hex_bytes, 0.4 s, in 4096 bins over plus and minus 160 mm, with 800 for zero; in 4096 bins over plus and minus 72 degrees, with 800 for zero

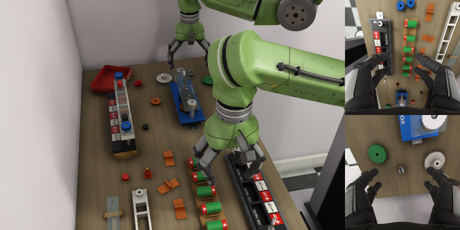R 38 630 992, 0 100 0, -100 0 -4, 104, tips 18 -60 147, 18 60 147, -18 61 147, -18 -60 147. L 91 533 442, 1 100 0, -98 1 -18, 56, tips 18 36 147, 18 -36 147, -18 -36 147, -18 36 147. Base. Camera 683, -2 66 75, 100 3 0

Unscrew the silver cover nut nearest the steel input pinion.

92F8506E28017FE93F5F68018577FF80074C7FE80074F7FE8008B47FE8008008008008008008DB800800800800800800800800800800800800800800800
